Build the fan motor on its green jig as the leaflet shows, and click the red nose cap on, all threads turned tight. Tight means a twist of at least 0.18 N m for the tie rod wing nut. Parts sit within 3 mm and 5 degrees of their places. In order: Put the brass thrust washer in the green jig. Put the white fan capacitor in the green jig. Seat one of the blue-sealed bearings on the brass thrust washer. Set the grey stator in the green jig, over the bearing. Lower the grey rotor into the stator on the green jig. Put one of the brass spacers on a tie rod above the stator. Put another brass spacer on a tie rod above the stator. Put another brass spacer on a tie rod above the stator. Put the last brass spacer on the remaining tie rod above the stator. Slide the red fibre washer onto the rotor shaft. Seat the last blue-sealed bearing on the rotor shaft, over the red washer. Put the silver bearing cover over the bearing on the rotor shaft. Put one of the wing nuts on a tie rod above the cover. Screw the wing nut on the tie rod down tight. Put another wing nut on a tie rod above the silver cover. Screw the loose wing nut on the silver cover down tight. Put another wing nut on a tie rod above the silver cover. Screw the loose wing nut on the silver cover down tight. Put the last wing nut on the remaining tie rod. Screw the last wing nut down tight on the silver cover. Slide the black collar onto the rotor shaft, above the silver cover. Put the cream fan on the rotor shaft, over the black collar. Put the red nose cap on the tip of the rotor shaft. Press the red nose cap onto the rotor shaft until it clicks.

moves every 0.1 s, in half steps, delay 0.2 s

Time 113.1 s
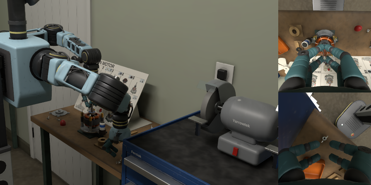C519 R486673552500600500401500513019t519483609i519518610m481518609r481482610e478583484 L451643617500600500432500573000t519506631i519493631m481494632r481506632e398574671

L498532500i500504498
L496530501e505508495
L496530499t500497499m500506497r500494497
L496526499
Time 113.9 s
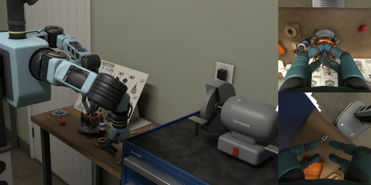C519 R485673552500600500401500513019t519483609i519518610m481518609r481482610e478583484 L451649617501600501432500573000t519506631i519493631m481494630r481506630e399576670

L496492501i500515492m500516493r500484493
L496490501t500490495i500516492m500517492r500483492
Lt500490495i500517491m500518491r500482491
Lt500489494i500518491m500520490r500480490
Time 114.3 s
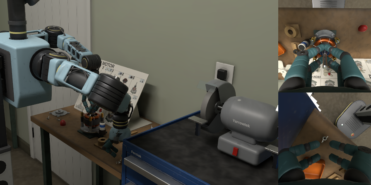C519 R486674552500600500401500513019t519483609i519518610m481518609r481482610e478583484 L451649617500600500432500573000t519505630i519494630m481495631r481506630e399577670

L496496499t500488494i500519490m500521489r500479489
Lt500487494i500520489m500522488r500478488
Lt500487493i500521488m500523487r500477487
hold
L498498500t500495496i500512493m500513492r500487492
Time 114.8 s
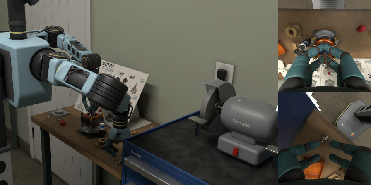C519 R486673552500600500401500513019t519483609i519518610m481518609r481482610e478583484 L451648616500600500432500573000t519504630i519494630m481495631r481505631e398576670

Lt500511500i500493499m500493498r500507498
L498496500t500522501i500480501m500479500r500521500
L496492501t500521502i500478502m500478501r500522501
L496474501t500514501i500483501r500517501
L496454501i500492500
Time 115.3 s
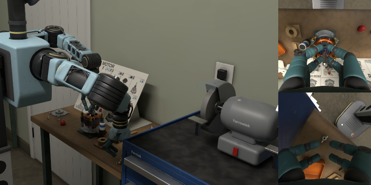C519 R486673552500600500401500513019t519483609i519518610m481518609r481482610e478583484 L451647616500600500432500573017t519518631i519485630m481485630r481515630e398576670

L498436500m500497500
L494432503r500501500
L482440515
L467454535t500499500r500499500
